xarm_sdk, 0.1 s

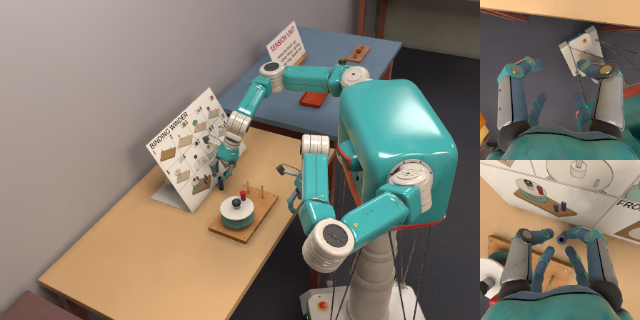R 543 -173 74, 39 8 -92, -82 -43 -38, 30, tips 0 -22 123, 22 0 123, 0 22 123, -22 0 123. L 292 170 209, 8 -3 -100, 30 -95 5, 69, tips 0 41 123, 41 0 123, 0 -41 123, -41 0 123. Base. Camera 481 1189 1216, -1 -78 -62, -100 7 -7
right.set_servo_cartesian([542.7, -173.0, 73.9, -157.6, -5.9, -64.5])
right.set_gripper_position(203)
right.move_thumb(0.0, -21.9, 123.0)
right.move_index(22.1, 0.0, 123.3)
right.move_middle(0.0, 21.6, 123.4)
right.move_ring(-22.1, 0.0, 123.2)
left.set_servo_cartesian([291.8, 169.8, 209.2, 176.8, -3.6, 17.5])
left.set_gripper_position(468)
left.move_thumb(0.0, 41.4, 123.4)
left.move_index(41.2, 0.0, 122.9)
left.move_middle(0.0, -41.4, 123.1)
left.move_ring(-41.0, 0.0, 123.2)
base.move(0.0, 0.0, 0.0)

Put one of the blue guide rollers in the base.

right.set_servo_cartesian([543.9, -172.9, 56.6, -157.6, -5.9, -64.5])
right.set_gripper_position(138)
right.move_thumb(0.0, -17.0, 123.0)
right.move_index(17.2, 0.0, 123.3)
right.move_middle(0.0, 15.7, 123.4)
right.move_ring(-17.2, 0.0, 123.2)
left.set_servo_cartesian([291.9, 169.9, 209.1, 176.8, -3.6, 17.5])
left.set_gripper_position(472)
left.move_thumb(0.0, 41.6, 123.5)
left.move_middle(0.0, -41.7, 123.2)
left.move_ring(-41.3, 0.0, 123.2)
